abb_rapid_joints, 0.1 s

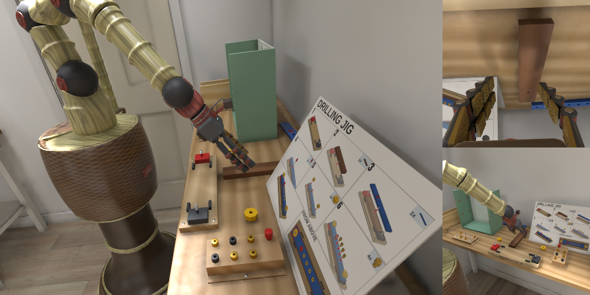R joints 15 -25 96 64 54 23 101, 620 -70 82, 55 18 -81, -30 95 1, 72. Torso joints 265. Base. Camera 777 -727 488, -29 83 -47, 96 26 -12
MoveAbsJ [15.5,-25.4,96.2,64.2,54.2,23.3,100.5], vmax, fine, tool0;
g_MoveTo 71.9;
Set_torso [265.2];
Set_base [0.0,0.0,0.0];

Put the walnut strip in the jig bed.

MoveAbsJ [13.7,-25.1,94.1,65.8,53.2,22.4,103.0], vmax, fine, tool0;
Set_base [-0.1,0.0,0.0];
